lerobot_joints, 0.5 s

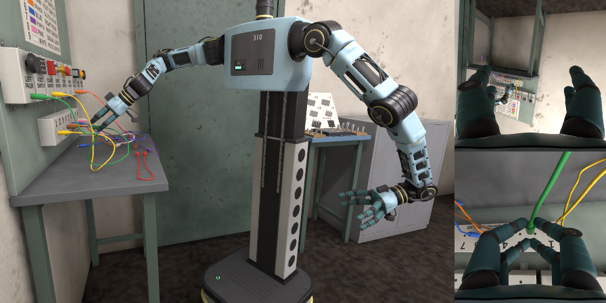R joints 72 77 -98 120 21 -66 6, 512 -395 958, 64 -37 -67, 50 87 1, 6, tips 18 -11 129, 19 11 130, -19 4 128, -19 -5 128. L joints -14 50 -118 43 67 98 -97, 2 365 724, 64 -67 -39, 68 72 -12, 112, tips 19 66 131, 19 -66 131, -19 -66 131, -19 66 131. Torso joints 760. Base. Camera 844 626 1101, -69 -69 -24, -71 70 2
{"right_j1.pos": 72.2, "right_j2.pos": 77.3, "right_j3.pos": -98.3, "right_j4.pos": 119.5, "right_j5.pos": 21.3, "right_j6.pos": -65.9, "right_j7.pos": 6.5, "right_grip.pos": 5, "right_thumb_x.pos": 18.3, "right_thumb_y.pos": -10.6, "right_thumb_z.pos": 129.0, "right_index_x.pos": 18.6, "right_index_y.pos": 11.2, "right_index_z.pos": 129.8, "right_middle_x.pos": -18.6, "right_middle_y.pos": 4.4, "right_middle_z.pos": 128.3, "right_ring_x.pos": -18.6, "right_ring_y.pos": -5.3, "right_ring_z.pos": 128.2, "left_j1.pos": -13.5, "left_j2.pos": 50.2, "left_j3.pos": -117.8, "left_j4.pos": 42.8, "left_j5.pos": 66.5, "left_j6.pos": 97.6, "left_j7.pos": -97.3, "left_grip.pos": 100, "left_thumb_x.pos": 18.6, "left_thumb_y.pos": 66.0, "left_thumb_z.pos": 131.1, "left_index_x.pos": 18.6, "left_index_y.pos": -66.1, "left_index_z.pos": 131.0, "left_middle_x.pos": -18.6, "left_middle_y.pos": -66.1, "left_middle_z.pos": 131.0, "left_ring_x.pos": -18.6, "left_ring_y.pos": 66.1, "left_ring_z.pos": 131.1, "t1.pos": 760.4, "forward.pos": 0.0, "left.pos": 0.0, "turn_left.pos": 0.0}

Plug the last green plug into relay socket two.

{"right_j1.pos": 71.2, "right_j2.pos": 73.1, "right_j3.pos": -97.3, "right_j4.pos": 106.1, "right_j5.pos": 20.8, "right_j6.pos": -53.7, "right_j7.pos": 0.9, "right_grip.pos": 0, "right_thumb_x.pos": 18.3, "right_thumb_y.pos": 9.4, "right_thumb_z.pos": 119.0, "right_index_x.pos": 18.6, "right_index_y.pos": -22.7, "right_index_z.pos": 106.8, "right_middle_x.pos": -18.6, "right_middle_y.pos": -24.5, "right_middle_z.pos": 106.4, "right_ring_x.pos": -18.6, "right_ring_y.pos": 22.7, "right_ring_z.pos": 108.2, "left_j1.pos": -13.6, "left_j2.pos": 50.2, "left_j3.pos": -117.8, "left_j4.pos": 42.7, "left_j5.pos": 66.6, "left_j6.pos": 97.6, "left_j7.pos": -97.3, "left_grip.pos": 100, "left_thumb_x.pos": 18.6, "left_thumb_y.pos": 66.1, "left_thumb_z.pos": 131.0, "left_index_x.pos": 18.6, "left_index_y.pos": -66.1, "left_index_z.pos": 131.0, "left_middle_x.pos": -18.6, "left_middle_y.pos": -66.1, "left_middle_z.pos": 131.0, "left_ring_x.pos": -18.6, "left_ring_y.pos": 66.1, "left_ring_z.pos": 131.0, "t1.pos": 760.4, "forward.pos": 0.0, "left.pos": 0.0, "turn_left.pos": 0.0}
